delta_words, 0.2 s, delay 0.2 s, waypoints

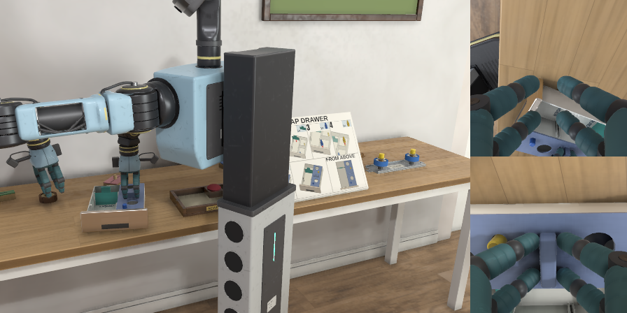R -326 602 1415, 0 100 0, 17 0 -99, 14, tips 18 -15 130, 19 15 130, -19 15 130, -19 -15 130. L -507 520 1240, 13 99 10, -59 -1 81, 14, tips 18 15 131, 19 -16 131, -19 -15 131, -19 15 131. Base. Camera 669, 1 32 95, 100 -2 0

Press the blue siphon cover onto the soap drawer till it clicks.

R right 45 up 91 away 34 tipaway 0 open 56t500472500i500529500m500529500r500472500 L right 0 tipaway 0 open 1t500500500i500499500m500500500r500499500 B500500500
